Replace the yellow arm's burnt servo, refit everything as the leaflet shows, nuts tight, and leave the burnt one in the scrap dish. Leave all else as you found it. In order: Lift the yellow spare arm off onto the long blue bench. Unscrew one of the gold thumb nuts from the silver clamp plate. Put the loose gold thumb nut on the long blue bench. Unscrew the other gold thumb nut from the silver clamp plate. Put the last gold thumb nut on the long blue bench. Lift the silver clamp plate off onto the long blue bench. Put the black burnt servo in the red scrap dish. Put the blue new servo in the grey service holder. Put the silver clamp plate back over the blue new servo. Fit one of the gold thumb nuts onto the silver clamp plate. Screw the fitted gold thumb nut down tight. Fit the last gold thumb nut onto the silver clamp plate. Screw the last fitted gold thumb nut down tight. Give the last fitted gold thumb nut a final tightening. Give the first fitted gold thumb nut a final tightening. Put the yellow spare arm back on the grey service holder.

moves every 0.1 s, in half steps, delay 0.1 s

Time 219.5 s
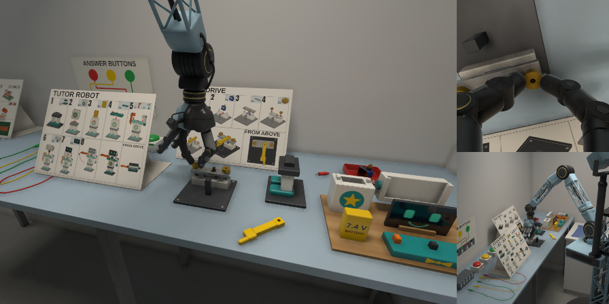C524 R477570393496600504421494561015t500480675i530620662m500518677r470616664e455414319

R498510500500604500500e443494531
R498510500500602500500e441496531
R498510500500600500500e443500531
R498510500500600500500e445502533
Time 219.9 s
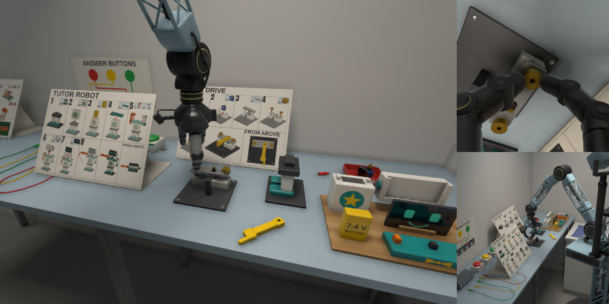C524 R476570393499600505485495599015t500480675i530620662m500518677r470616664e444412324

R498510500500602500500e445504535
R498510500500602500500e445508535
R498510500498602500500e443512535
R498510502498600500500e443516537
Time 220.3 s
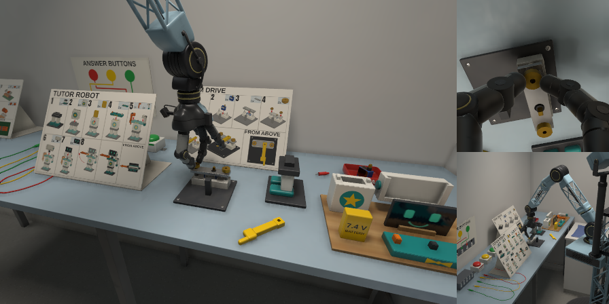C524 R476570393503600505556495582015t500480675i530620662m500518677r470616664e432412330

R498510502500600500500e442518539
R498510500500602500500
R498510500498602500500
R500510500498600500500
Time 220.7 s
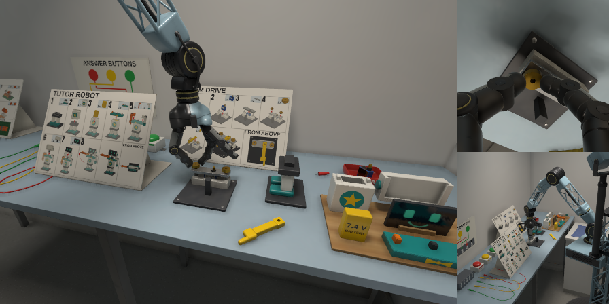C524 R476570393505600502597495522015t500480675i530620662m500518677r470616664e420414336

R498510500498600500500
R498510500498602500500
R498510500498602500500
R498510500500600500500
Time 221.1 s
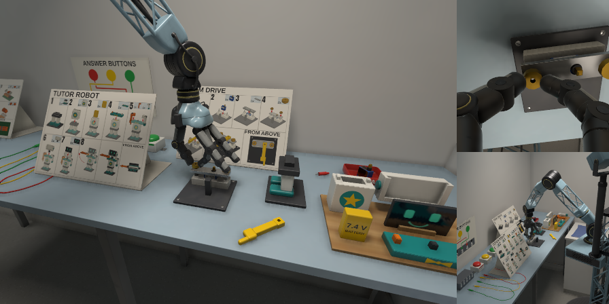C524 R476570393504600498587495450015t500480675i530620662m500518677r470616664e410419343

R498510500500600500500
R498510500498600500500
R498510500498602500500
R498510500498602500500
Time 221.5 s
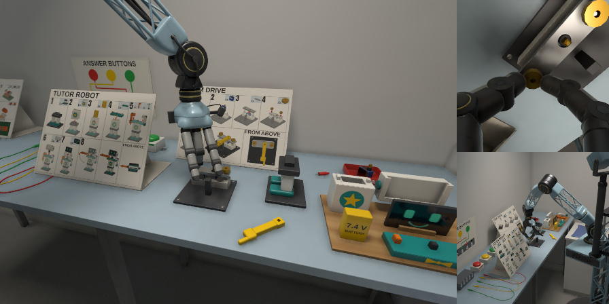C524 R476570394501600496530495405015t500480675i530620662m500518677r470616664e401425349

R500510498500600502500e465542532
R498510500500578502500e474534525
R498510500498540500500e488518513
Re497508506
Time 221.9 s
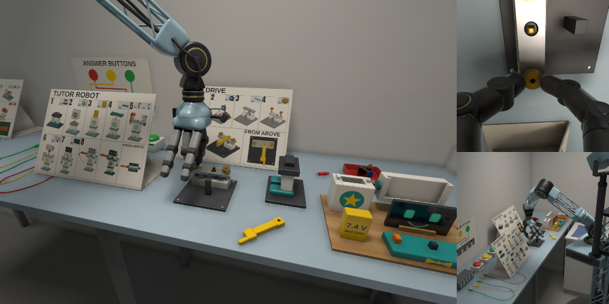C524 R477570394498600496463495407015t500480675i530620662m500518677r470616664e395432355

hold
hold
R498496498t500501500m500496499r500502498
R498484498500494502500t500499500m500499500r500501500
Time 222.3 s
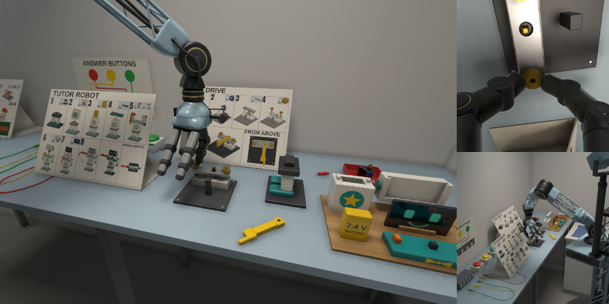C524 R477570394498600495459495409015t500480675i530620662m500518677r470616664e394433355

R498486498500458500500t500501500m500501500r500501499
R500492500500422500500r500503498
R500498502500404500500t500499501i500503497m500502501r500506495
R500500502500400500500i500504496m500502501r500506495
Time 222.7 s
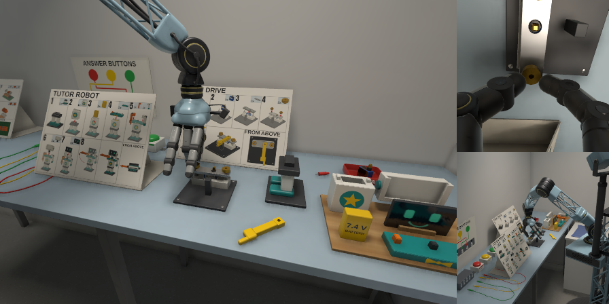C524 R476568393499600495487495401014t500480675i530620662m500518677r470616664e396429352

R498498498500400500500r500506495e530470474
R498498500502400500500t500499500i500505496
R498500500502400500500i500503497r500502498
R500500498500402500500i500505496
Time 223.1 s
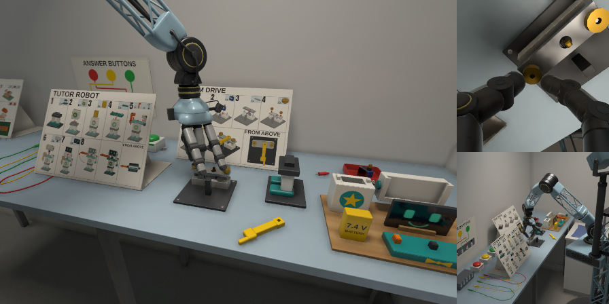C524 R476568394503600496558495419017t500479676i530619662m500519678r470624658e403422346

R500498498500402500500i500505496r500501499
R500498498500402500500r500503497
R500498498500402500500
R500500498500400500500
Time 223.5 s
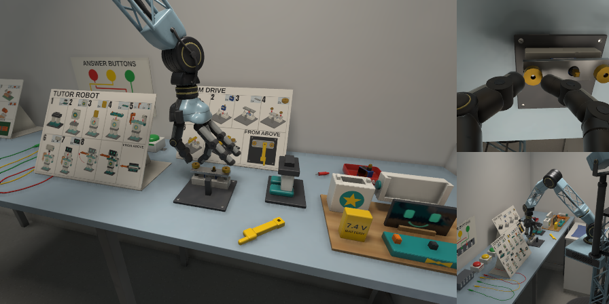C524 R476568394505600498595495470018t500478676i530623659m500519678r470622660e413416339

R500500500500400502500r500504496
R502500498500402502500r500504496
R502500500502402500500
R500500498502402500500e550490470
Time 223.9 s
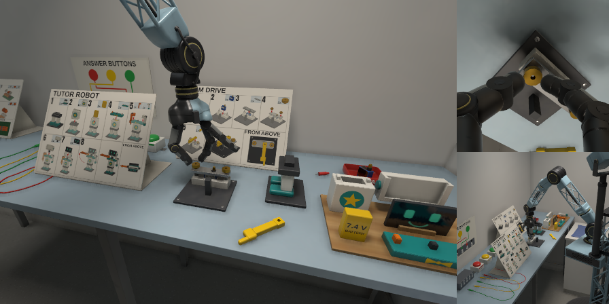C524 R476568393505600502586495551018t500478676i530625657m500519678r470622659e424412333

R500498498500402502500
R502498498500402502500
R502500500500400500500
R502500500502400500500
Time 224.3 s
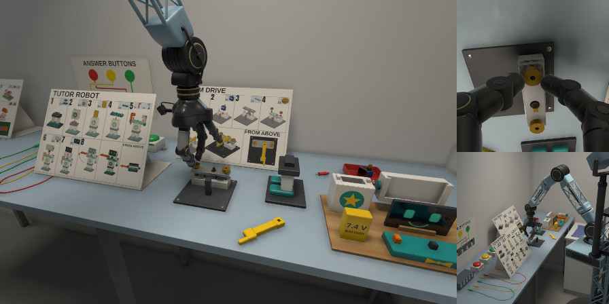C524 R476567393502600505529495596018t500478676i530625657m500519678r470622659e435410326

R500500500500402502500
R502500498500402502500
R502500500500402500500
R502500500500402500500
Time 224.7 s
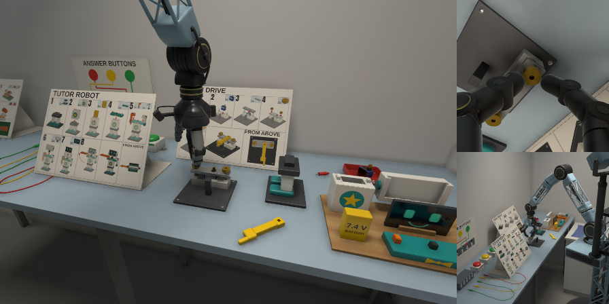C524 R476567393498600504456495590018t500478676i530625657m500519678r470622659e446411321

R500500500500400500500
R500502500500398502500
R502500500500396502500e546516486
R502500500500396500500
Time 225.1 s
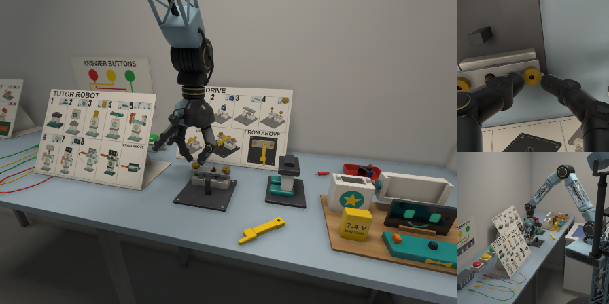C524 R476567393496600502411495544018t500478676i530625657m500519678r470622659e457414317

R500500500502396500500
R498502500500396500500
R500500500500396500500
R500500502500398500500
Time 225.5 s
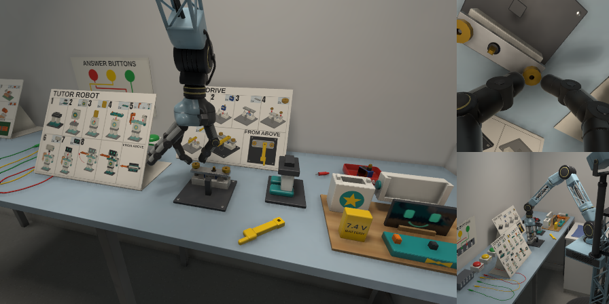C524 R476568393495600498409495459018t500478676i530625657m500519678r470622660e465417314

R502500502500418500500
R500500502500456500500
hold
hold
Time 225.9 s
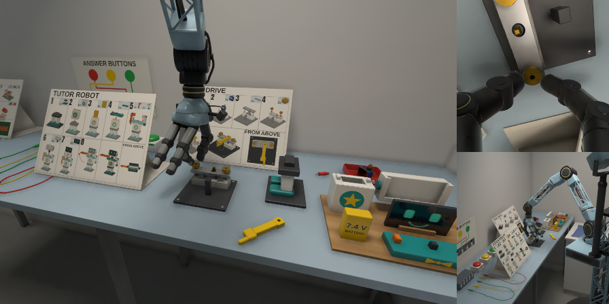C524 R476568394497600496446495416018t500478676i530625657m500519678r470622660e472420311

hold
R500514498m500499500r500503497
R500526498500508500500t500505498i500498502m500492497r500502498
R500520500500544500500t500501500i500499500m500499500r500503497
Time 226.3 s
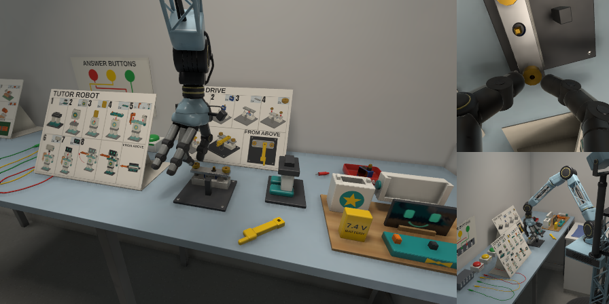C524 R476568393497600496446495416017t500478676i530625657m500519678r470622660e472421312

R500508498500582502500t500503499m500494498r500503497
R498508498500602502500i500498501m500492498r500501499
R500508498500606500500i500500499
R498508498498606500500i500502499r500501499
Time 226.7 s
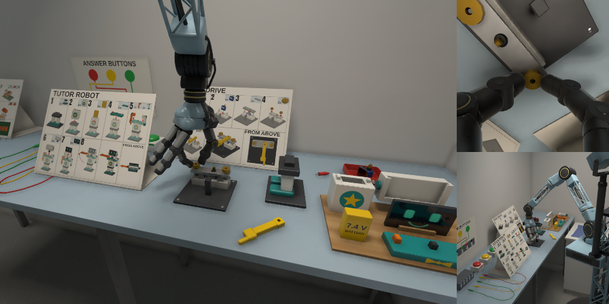C524 R476570393495600498412495452016t500479675i530619662m500518677r470620661e468419314

R498508498498606502500r500501499
R500508498500606502500
R498508498500606500500i500500499e446486523
R498508498498606500500i500498502e444488527
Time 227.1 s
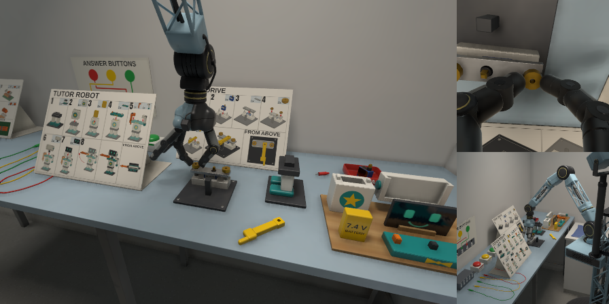C524 R476570393494600502404494527016t500479675i530620661m500518678r470618663e459415318

R498508498498606500500i500497502e448490527
R498508498500604500500e450492528
R498508498500602500500i500500499e448494527
R498508500500602500500
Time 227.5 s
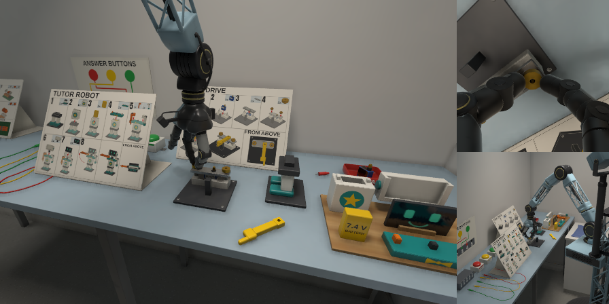C524 R476570393497600505451494587016t500479675i530615665m500518678r470617663e448412322

R498508500498602500500
R498508500498600500500
R498510500500600500500
R498508500500602500500
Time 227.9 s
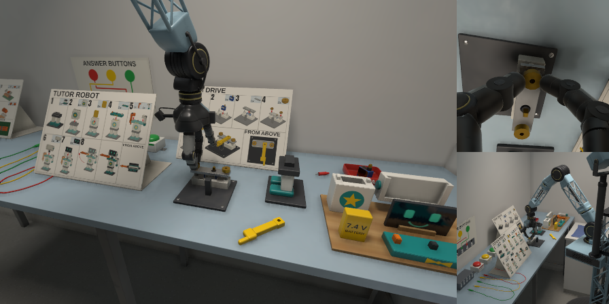C524 R476570393501600505523495597016t500479675i530614666m500518678r470617663e436412328

R498508500498602500500
R498510500498600500500
R498510500500600500500
R498508500500602500500
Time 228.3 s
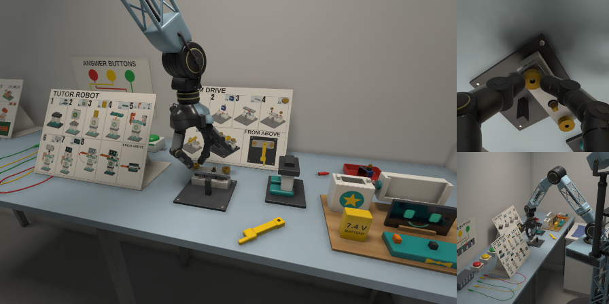C524 R477570393504600503583495556016t500479675i530614666m500518678r470617663e425413334

R498508500498602500500
R498510500498600500500e440530540
R498510500498600500500e442532541
R498510500498600500500e449534538
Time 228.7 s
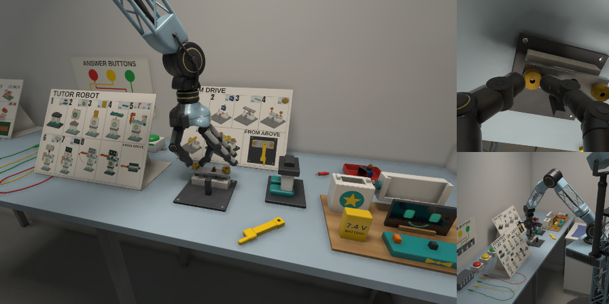C524 R477570393505600500600495494016t500479675i530614666m500518678r470617663e413417341

R498510500498600500500e453534536
R498508500498602500500e455536534
R498510500500602500500e457538535
R498510500500600500500
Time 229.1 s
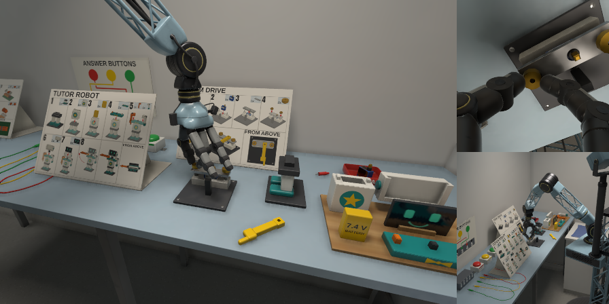C524 R477570393503600496563495422016t500479675i530614666m500518678r470617663e403424348

R498508500498600500500
R498510500498602502500
R498510500500602502500
R498510500500578500500
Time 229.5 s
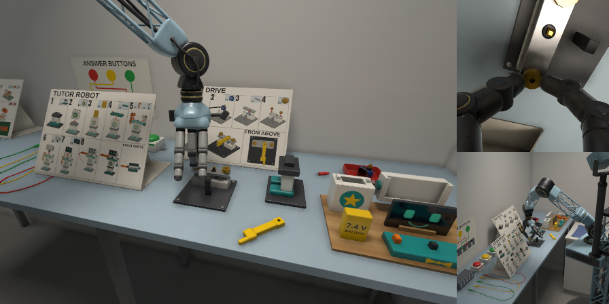C524 R477570393500600495503495400016t500479675i530614666m500518678r470617663e396431354

R498508500498538500500
hold
hold
R498494500t500503500i500505496m500494499r500502498
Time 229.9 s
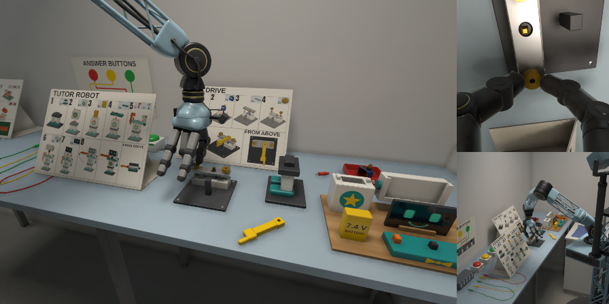C524 R477570393498600495459495409016t500479675i530614666m500518678r470617663e393434356

R498484500500494500500t500501500i500502499m500498500r500501499
R498484500500460500500i500500501m500501500r500501499
R498492500500424500500t500499500i500502498m500504500r500504497e519474482
R500498500500406500500i500506495m500504501r500506495e525470479
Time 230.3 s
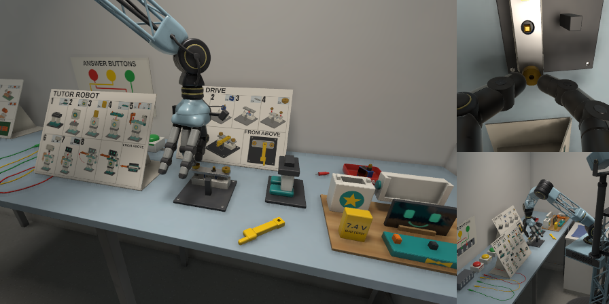C524 R476568393499600495470495405012t500480675i530615665m500516677r470615665e393432354

R500500498500402500500t500498501i500505496
R500500498500402500500i500505496r500505495
R500500500500402500500i500505496
R498498502500404500500r500505496
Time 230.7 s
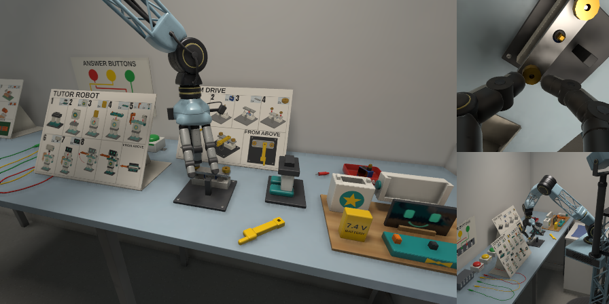C524 R476568393502600495540494409018t500479676i530616664m500520678r470618663e400425349

R498498498502404500500i500505496
R500498498502404500500i500505495e540472469
R502498498500402500500i500504496r500505496
R500500500500402500500i500504496
